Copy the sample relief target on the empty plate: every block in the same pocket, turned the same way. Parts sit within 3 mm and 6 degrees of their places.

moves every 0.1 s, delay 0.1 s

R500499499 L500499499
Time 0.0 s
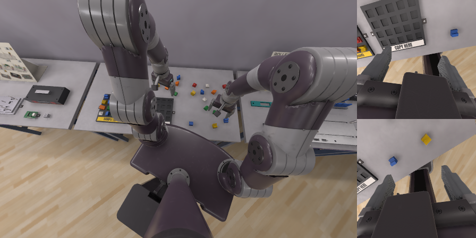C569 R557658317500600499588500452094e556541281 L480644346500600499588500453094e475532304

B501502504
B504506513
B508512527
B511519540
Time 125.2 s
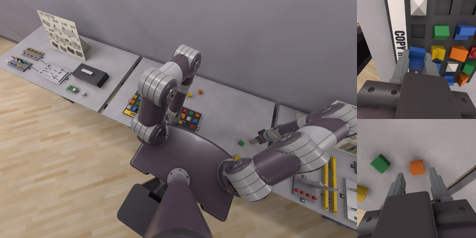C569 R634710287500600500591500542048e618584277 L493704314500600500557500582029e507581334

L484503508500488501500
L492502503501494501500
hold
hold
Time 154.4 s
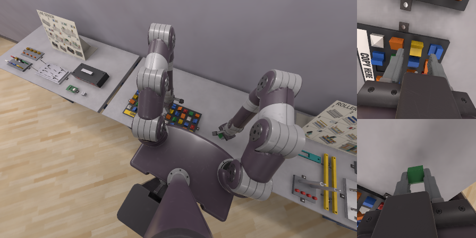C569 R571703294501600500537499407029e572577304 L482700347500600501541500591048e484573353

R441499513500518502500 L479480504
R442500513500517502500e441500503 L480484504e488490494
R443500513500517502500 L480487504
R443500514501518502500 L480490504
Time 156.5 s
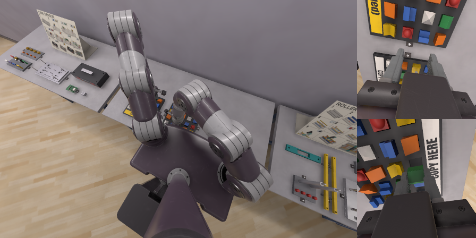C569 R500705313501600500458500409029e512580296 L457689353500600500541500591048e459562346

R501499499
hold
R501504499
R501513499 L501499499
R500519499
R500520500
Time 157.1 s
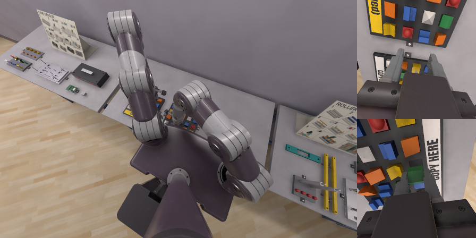C569 R500706313501600500458500409029e512583297 L457689353500600500541500591048e459562346

R500517499
R501512499
R500508499
R500506499
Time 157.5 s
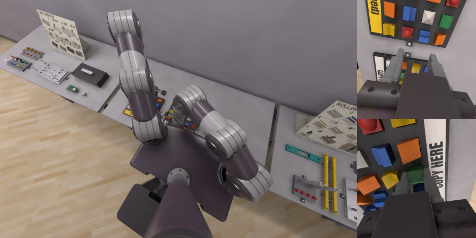C569 R500715313501600500458500409029e511590298 L457689353500600500541500591048e460562346

R500504499
hold
hold
R500499499
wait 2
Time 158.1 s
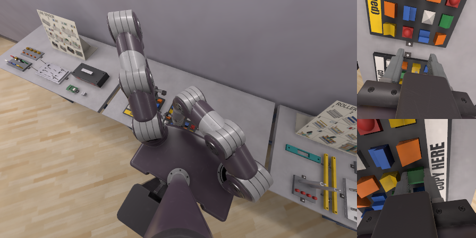C569 R500717313501600500458500409029e510592298 L457689353500600500541500591048e459562346

hold
R501499499500500500510 L502499501
R501499499500500500508 L504499505
L506499510
R500498499 L508499514
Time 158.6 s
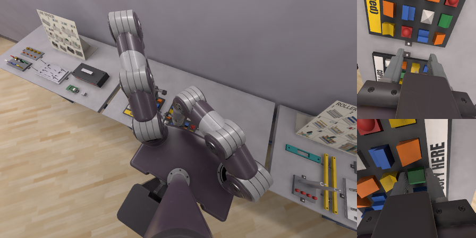C569 R500717313501600500458500409037e510592299 L458689355500600500541500591048e460562347

R500495499 L509499516
R501491498 L509498516
R501481498 L509498516
R502472498 L508499514
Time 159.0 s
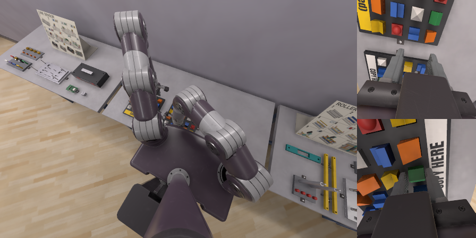C569 R500716313501600500458500409037e511590298 L460689360500600500541500591048e464563348

R508469497 L507499510
R518470495500500500500 L505499506
R532472492
R544475490500500500511
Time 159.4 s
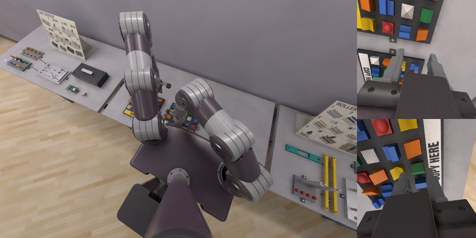C569 R503703312500600500458500409037e514578296 L463689366500600500541500591048e467564349

R549478489
R551481488
R552485488
R552488488e541487499 Le499500501
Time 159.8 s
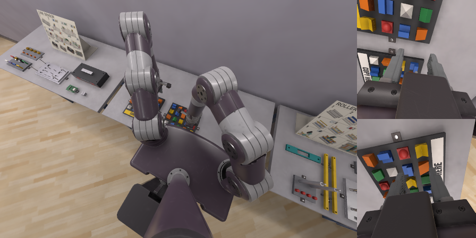C569 R522694308500600501458500409048e527567297 L463689367500600500541500591048e466564349

R553490489e544491493 Le500500501
R553493489e546494487 Le500501501
R553495489e546497485 Le501501501
R554497489
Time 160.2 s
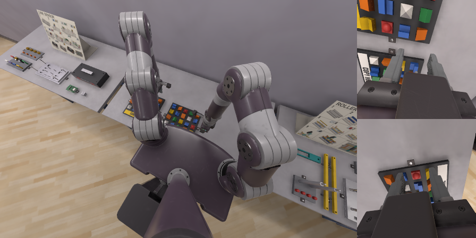C569 R541690304499600501458500409048e545563295 L463689367500600500541500591048e466564349

R555498490
R554498489
R554498489
R554499489500500498500
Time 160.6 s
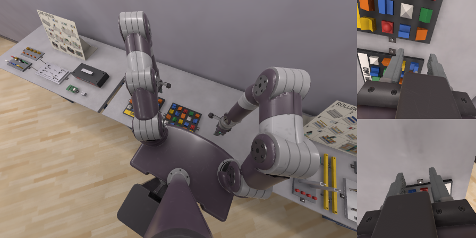C569 R565690298498600500458500409048e565562292 L463689367500600500541500591048e466564349

R555499489
R555498489
R553498489
R550499490
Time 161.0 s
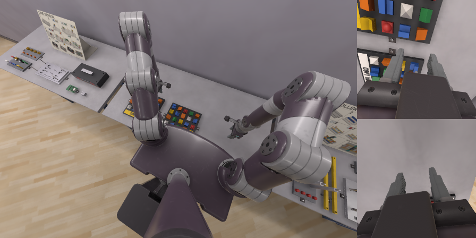C569 R584690294499600501458500409048e584562287 L463689367500600500541500591048e466564349

R539499492
R525498495
R513498498
hold
